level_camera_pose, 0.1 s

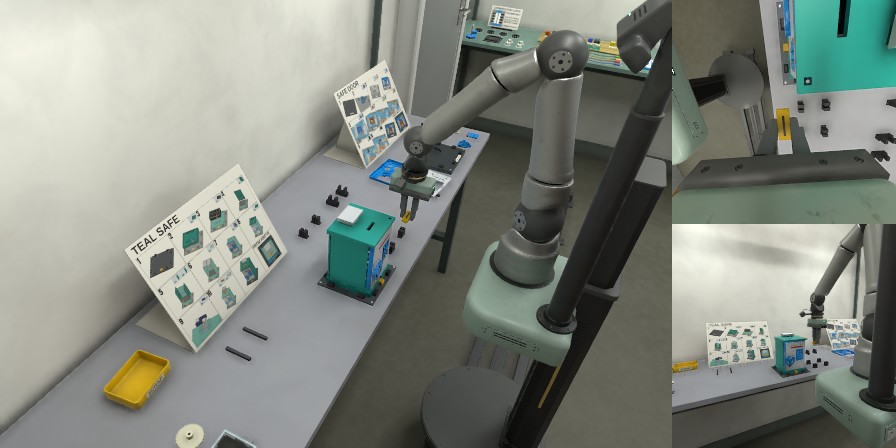R 222 812 1110, 0 100 0, -89 -1 45, 17. Camera 989, 2 61 79, 100 -3 0
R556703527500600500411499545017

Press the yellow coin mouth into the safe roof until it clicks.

R552693525500600500411500545000
